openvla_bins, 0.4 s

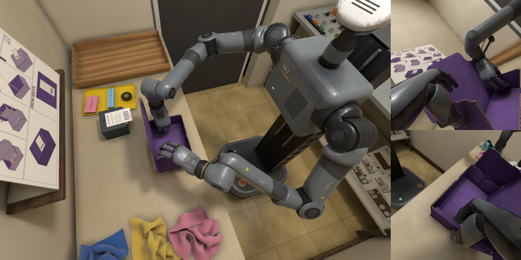R -144 -39 953, -10 16 98, 29 95 -12, 5, tips 16 37 123, 25 59 124, 6 59 123, -13 57 120. L -87 92 756, -58 9 81, 65 66 39, 67, tips 16 -5 124, 27 -88 125, 6 -88 124, -16 -89 121. Base. Camera 857, 4 -49 -87

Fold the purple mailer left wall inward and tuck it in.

128 128 128 128 128 128 0 129 128 127 128 129 128 128 129 129 128 128 128 144 114 139 131 103 87 177 129 128 128 128 128 128 128 128 128 128 128 128 128 128 128
